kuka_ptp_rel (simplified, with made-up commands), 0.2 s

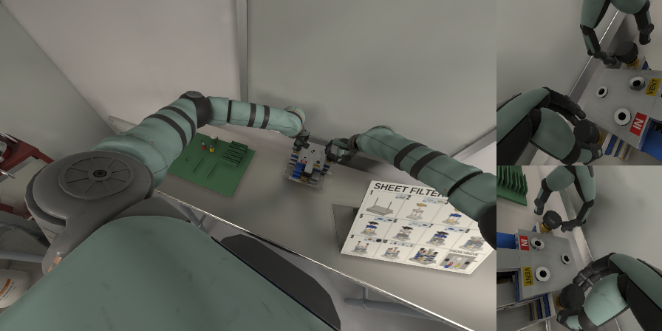R joints 77 25 -85 57 99 -42 11, 591 -14 160, 0 -2 -100, 68 73 -2, 39, tips 13 14 104, 18 65 106, 3 65 105. L joints 66 42 -76 83 64 -60 71, 571 119 159, 0 0 -100, -97 23 0, 39, tips 14 -13 105, 18 -65 105, 4 -65 105. Torso joints 440. Base. Head 33 54. Camera 57 40 673, 50 32 -81, 54 -84 0

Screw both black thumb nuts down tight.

R: PTP_REL {A1 -3.15, A2 -4.88, A3 11.07, A4 -12.37, A5 15.24, A6 -12.52, A7 -30.16}
R: GRIP(29.1)
R: SET_thumb({thumb_x -0.2, thumb_y 4.9, thumb_z 0.0})
R: SET_index({index_x 0.0, index_y -6.2, index_z -1.0})
R: SET_middle({middle_x 1.0, middle_y -4.3, middle_z 0.0})
L: PTP_REL {A1 0.22, A2 -3.63, A3 0.70, A4 -0.44, A5 -1.52, A6 -14.36, A7 21.96}
L: GRIP(28.3)
L: SET_thumb({thumb_x -1.2, thumb_y -6.9, thumb_z 0.0})
L: SET_index({index_x -0.4, index_y 5.5, index_z 0.0})
L: SET_middle({middle_x 0.0, middle_y 4.7, middle_z 0.1})
